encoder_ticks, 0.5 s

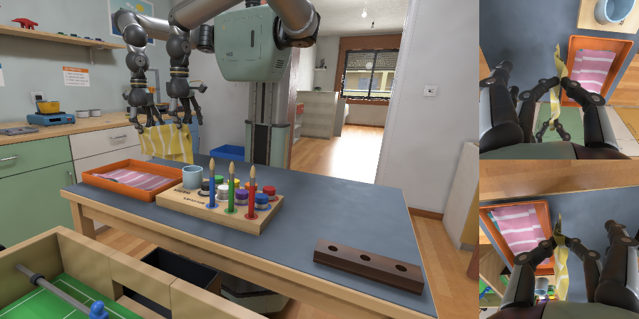R joints 100 37 -114 110 -70 1 -28, 490 -179 149, 2 2 -100, -99 -15 -2, 0, tips 0 -9 146, 23 77 145, 0 8 148, -23 87 141. L joints 103 11 -109 104 -71 8 12, 463 3 187, 1 0 -100, 99 17 1, 0, tips 0 11 146, 23 -78 145, 0 -6 147, -23 -78 145. Torso joints 800. Base. Camera 1026 658 318, -77 -56 -29, -59 80 2
3185,2470,756,3296,1255,2057,1735,0,0,-9,146,23,77,145,0,8,148,-23,87,141,3223,2170,807,3229,1241,2140,2188,0,0,11,146,23,-78,145,0,-6,147,-23,-78,145,800,0,0,2048

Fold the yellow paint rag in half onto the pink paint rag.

3194,2472,761,3301,1246,2067,1739,0,0,8,137,23,77,146,0,-20,132,-23,87,141,3233,2171,814,3232,1235,2150,2190,0,0,-9,136,23,-79,145,0,20,133,-23,-77,145,791,0,0,2048
